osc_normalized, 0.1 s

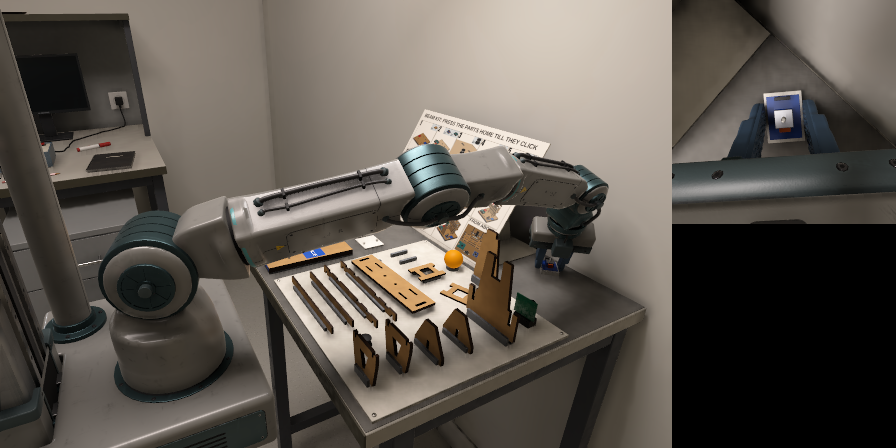R 832 0 878, 27 31 -91, 75 -67 -1, 34. Base. Camera 63 -554 1370, 38 82 -43, 90 -43 -1

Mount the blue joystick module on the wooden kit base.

[0.000, 0.000, 0.000, 0.000, 0.000, 0.000, 1.00, 0.000, 0.000, 0.000]
